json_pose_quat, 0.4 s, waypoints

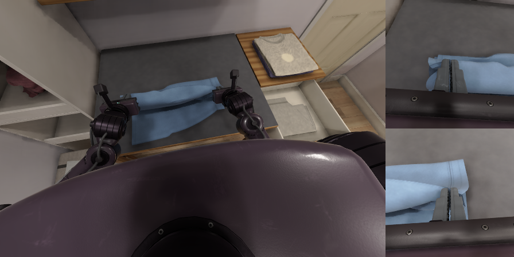R 491 -218 265, 80 -1 -59, -1 -100 0, 3. L 480 178 328, 86 -2 -50, -2 -100 0, 2. Base. Camera 110 -11 775, 38 -8 -92, -20 -98 0
{"right": {"position": [0.491, -0.218, 0.265], "rotation": [0.004, 0.893, -0.002, 0.450], "gripper": 0.003}, "left": {"position": [0.480, 0.178, 0.328], "rotation": [0.006, 0.867, -0.008, 0.498], "gripper": 0.002}, "base": [0.000, 0.000, 0.000]}

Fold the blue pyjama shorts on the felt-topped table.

{"right": {"position": [0.486, -0.218, 0.263], "rotation": [0.004, 0.864, -0.006, 0.503], "gripper": 0.000}, "left": {"position": [0.451, 0.180, 0.306], "rotation": [0.004, 0.840, -0.006, 0.542], "gripper": 0.000}}
